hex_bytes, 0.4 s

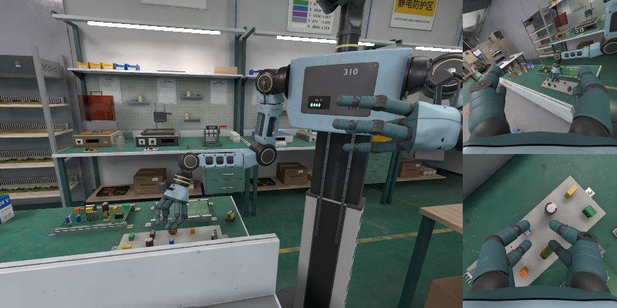R -210 416 646, -27 85 -44, -86 0 51, 28, tips 19 -22 131, 19 22 131, -19 22 131, -19 -22 131. L 205 47 377, -82 7 57, 54 43 72, 112, tips 19 66 131, 19 -66 131, -19 -66 131, -19 66 131. Base. Camera 500, 0 25 97, 100 -2 0

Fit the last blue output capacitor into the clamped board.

8686F39068F9812663C03800800800800800800800800800800800800800800800800800800000800800800800800800800800800800800800800800800
